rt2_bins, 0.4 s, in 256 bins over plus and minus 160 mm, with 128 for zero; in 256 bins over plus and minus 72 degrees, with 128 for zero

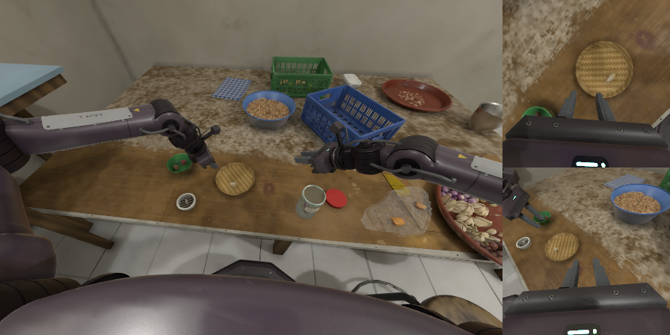R 526 -133 231, 51 59 -63, 74 -67 -2, 26. L 549 201 144, 30 -17 -94, -80 -58 -15, 36. Base. Head 5 52. Camera 129 6 667, 61 5 -79, 9 -100 0

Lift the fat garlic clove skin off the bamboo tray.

0 133 130 125 130 125 130 195 117 88 84 127 140 84 172 128 128 128 128 128
